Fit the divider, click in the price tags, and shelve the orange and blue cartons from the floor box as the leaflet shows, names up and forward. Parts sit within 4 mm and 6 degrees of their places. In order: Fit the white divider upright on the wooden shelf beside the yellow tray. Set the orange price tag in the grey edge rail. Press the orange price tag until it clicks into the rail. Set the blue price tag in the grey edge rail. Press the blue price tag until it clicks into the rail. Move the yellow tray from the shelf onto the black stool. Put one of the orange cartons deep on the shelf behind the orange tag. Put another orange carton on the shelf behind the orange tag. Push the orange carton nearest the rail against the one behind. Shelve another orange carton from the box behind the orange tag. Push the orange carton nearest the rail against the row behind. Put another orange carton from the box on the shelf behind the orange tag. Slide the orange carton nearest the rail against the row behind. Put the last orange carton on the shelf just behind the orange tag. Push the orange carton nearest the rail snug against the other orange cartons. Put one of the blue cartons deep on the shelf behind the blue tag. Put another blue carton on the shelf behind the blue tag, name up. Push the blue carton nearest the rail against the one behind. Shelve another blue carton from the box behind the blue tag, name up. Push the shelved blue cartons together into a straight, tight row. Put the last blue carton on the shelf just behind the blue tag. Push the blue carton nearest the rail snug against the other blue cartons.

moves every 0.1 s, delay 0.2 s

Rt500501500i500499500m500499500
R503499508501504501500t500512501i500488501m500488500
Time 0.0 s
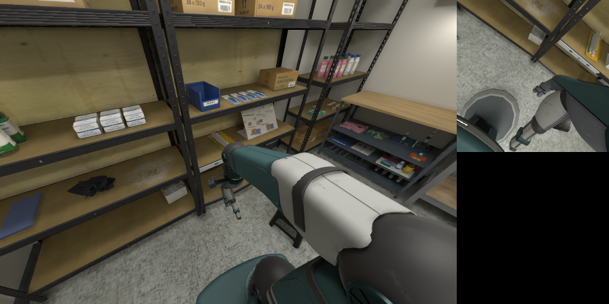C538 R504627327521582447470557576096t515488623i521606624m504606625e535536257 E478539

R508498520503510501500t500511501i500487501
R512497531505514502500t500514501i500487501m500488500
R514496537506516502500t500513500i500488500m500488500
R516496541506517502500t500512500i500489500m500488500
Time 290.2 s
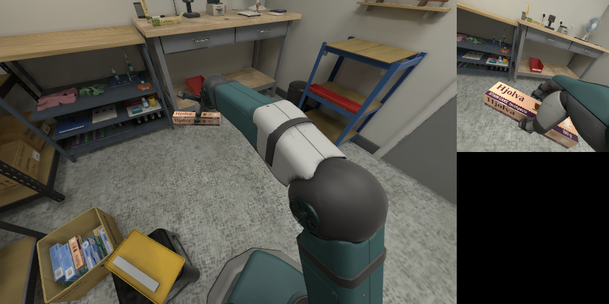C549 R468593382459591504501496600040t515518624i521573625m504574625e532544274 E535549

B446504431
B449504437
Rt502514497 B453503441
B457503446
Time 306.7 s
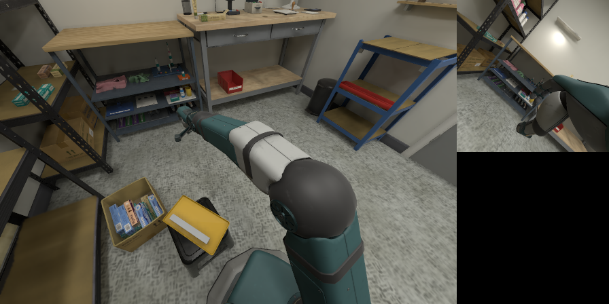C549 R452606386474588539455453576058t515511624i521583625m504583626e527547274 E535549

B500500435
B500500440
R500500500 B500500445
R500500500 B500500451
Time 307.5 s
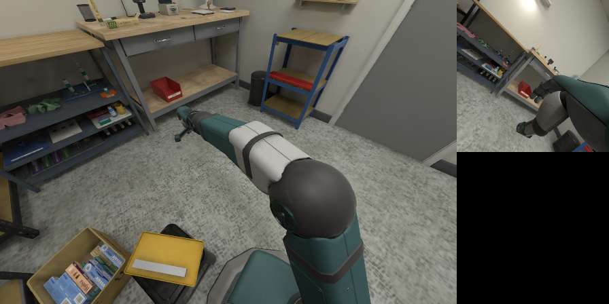C549 R452606385474588539455453576058t515511624i521583625m504583626e527547273 E535549

R500500500 B500500480
B500500486
R499500499 B500500492
B501500499
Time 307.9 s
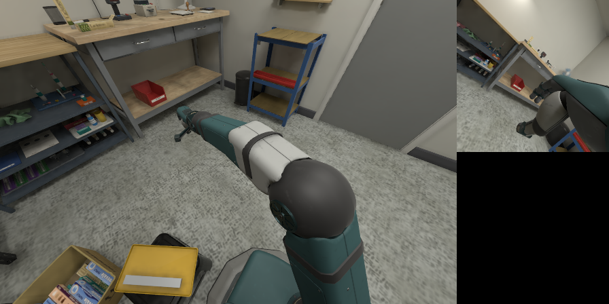C549 R451606385474588539455453576058t515511624i521583625m504583626e526547273 E535549

B505500507
B511500514
B517501521
R500499500 B523501528
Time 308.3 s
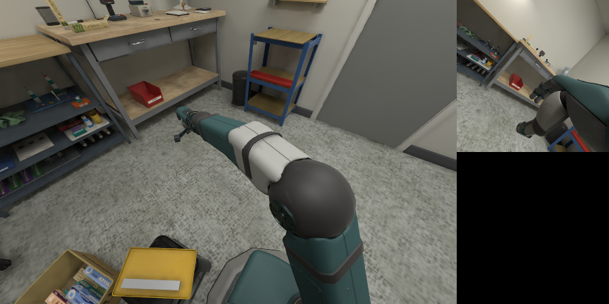C549 R451606385474588539455453576058t515511624i521583625m504583626e526547274 E535549

B528501534
R500500500 B533501539
B538502546
B543502553
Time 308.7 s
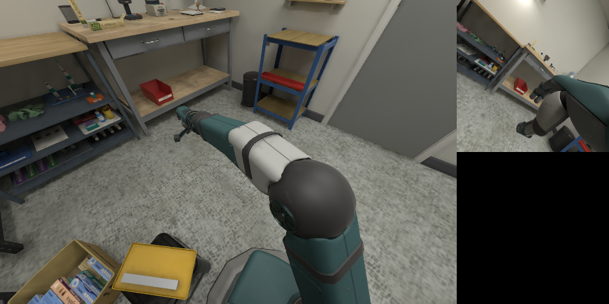C549 R451605385474588539455453576058t515511624i521583625m504583626e526547274 E535549

R499500500 B548503557
B552503562
R499500499 B555503566
R500500499500500500500 B559504571
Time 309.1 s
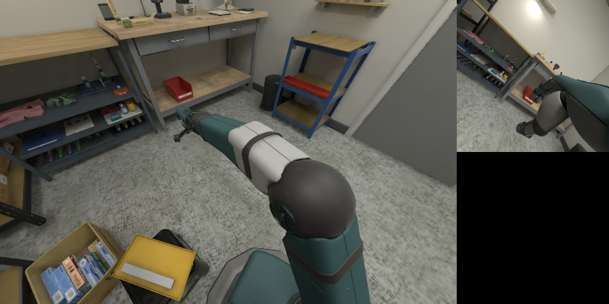C549 R451605385474588539455453576058t515511624i521583625m504583626e526547275 E535549

B562505576
B564505578
R499500500 B566505578
B568505581
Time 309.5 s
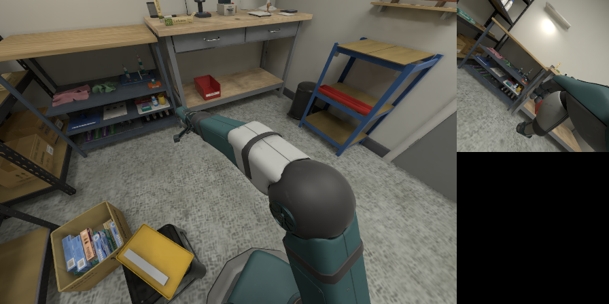C549 R451606385474588539455453576058t515511624i521583625m504583626e526547273 E535549

B569506584
B569506585
B569506583
B569506582
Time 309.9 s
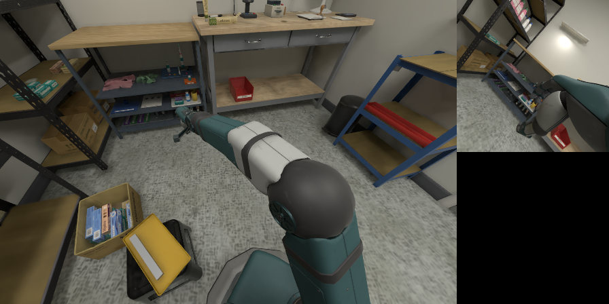C549 R450606385474588539455453576058t515511624i521583625m504583626e526547276 E535549

B568506582
B566506580
B565505577
B563505574
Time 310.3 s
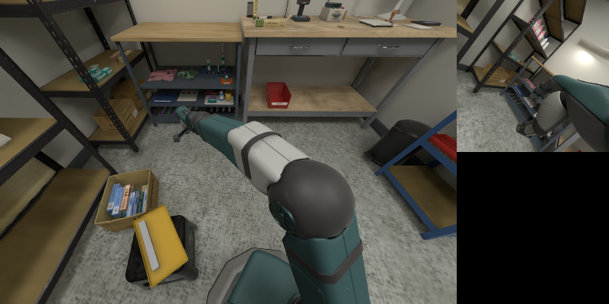C549 R450606385474588539455453576058t515511624i521583625m504583626e525547273 E535549

B560505571
B556505567
B552504561
R501500500 B548504555
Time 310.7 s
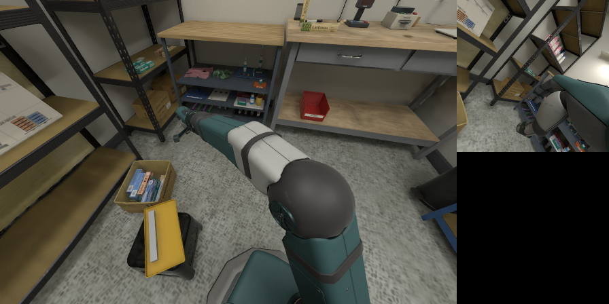C549 R450606385474588539455453576058t515511624i521583625m504583626e525547273 E535549

B545503550
B540503544
B535502537
B529502530
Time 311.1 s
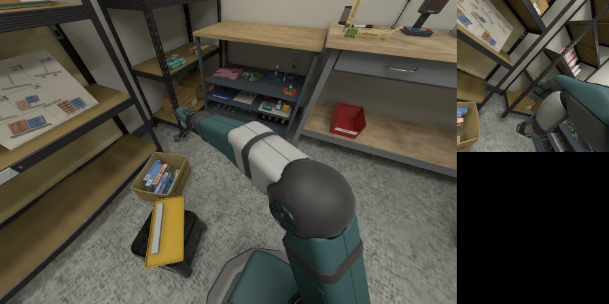C549 R451606385474588539455453576058t515511624i521583625m504583626e526547274 E535549

R501499501 B524501523
R500499500 B519501517
R502500500 B513501511
R501500500 B507501506
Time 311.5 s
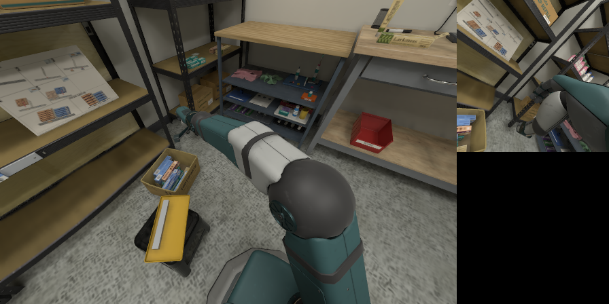C549 R451605385474588539455453576058t515511624i521583625m504583626e526547273 E535549

hold
hold
hold
hold
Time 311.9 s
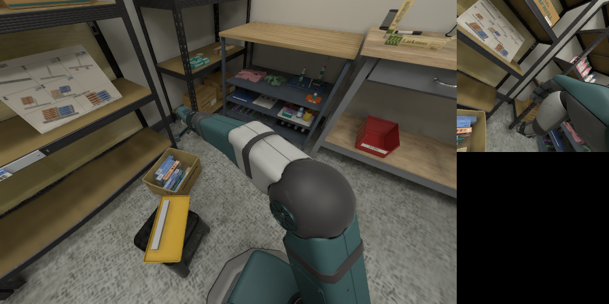C549 R451606385474588539455453576058t515511624i521583625m504583626e526547273 E535549

hold
hold
hold
hold
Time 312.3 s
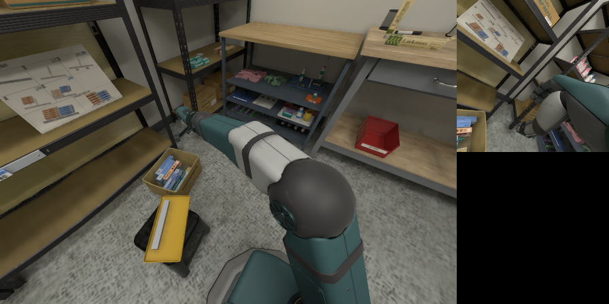C549 R451606385474588539455453576058t515511624i521583625m504583626e526547273 E535549

hold
B501500501
B506500506
B513500514
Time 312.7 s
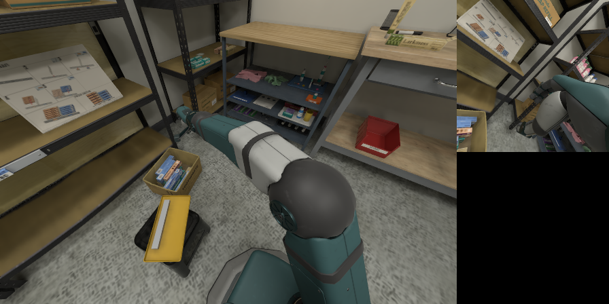C549 R451606385474588539455453576058t515511624i521583625m504583626e526547273 E535549

B521500520
B528500525
R500500500 B535501531
R499500499 B542501540
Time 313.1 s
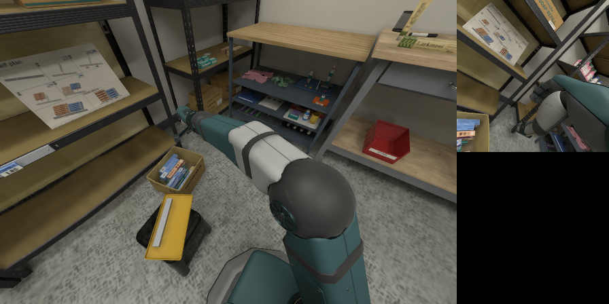C549 R451605385474588539455453576058t515511624i521583625m504583626e526547273 E535549

B549501547
B554502554
R499500500 B558502562
B563503567
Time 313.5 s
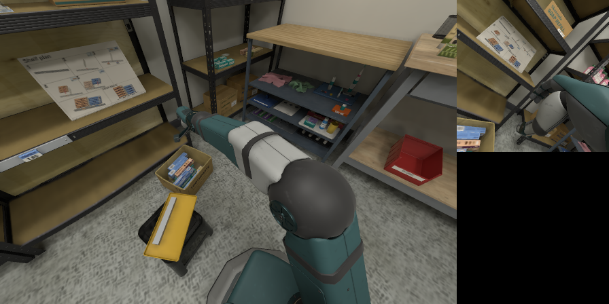C549 R451606385474588539455453576058t515511624i521583625m504583626e526547275 E535549

B566503571
B569504576
B570504578
B571505579
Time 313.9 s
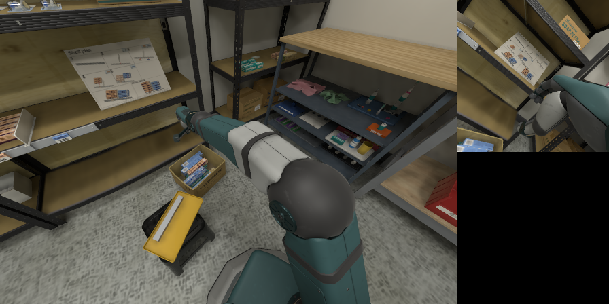C549 R451606385474588539455453576058t515511624i521583625m504583626e526547276 E535549

B571505579
R499500499 B571505579
B570505576
B567505574
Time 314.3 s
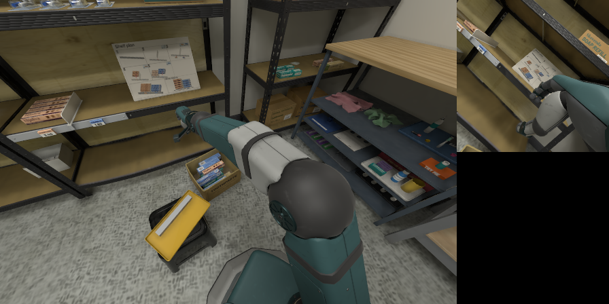C549 R451606385474588539455453576058t515511624i521583625m504583626e526547276 E535549

B563504570
B560504565
B556504561
R500500500 B550503555
